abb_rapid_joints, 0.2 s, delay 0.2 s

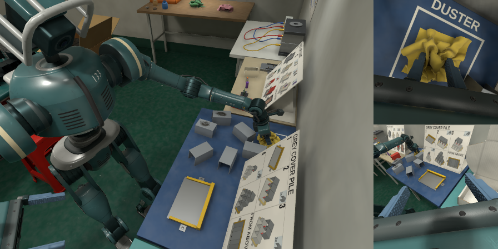R joints -32 52 47 137 -64 63 -41, 328 -252 335, 49 80 -35, 86 -52 1, 110. L joints 35 42 -18 53 -143 63 17, 566 551 27, 37 20 -91, 46 -89 -1, 39. Torso joints 435. Base. Camera 700 -232 826, -45 56 -70, 80 60 -4
T_ROB_R: MoveAbsJ [-31.5,51.5,47.2,137.3,-63.6,62.9,-41.1], vmax, fine, tool0;
T_ROB_R: g_MoveTo 110.0;
T_ROB_L: MoveAbsJ [35.4,42.0,-18.5,53.0,-142.8,62.7,17.2], vmax, fine, tool0;
T_ROB_L: g_MoveTo 39.1;
Set_torso [434.6];
Set_base [0.0,0.0,0.0];

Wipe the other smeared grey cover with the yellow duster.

T_ROB_L: MoveAbsJ [35.7,41.7,-18.6,52.2,-142.8,62.3,16.9], vmax, fine, tool0;
T_ROB_L: g_MoveTo 18.9;
Set_base [-0.2,0.1,0.0];
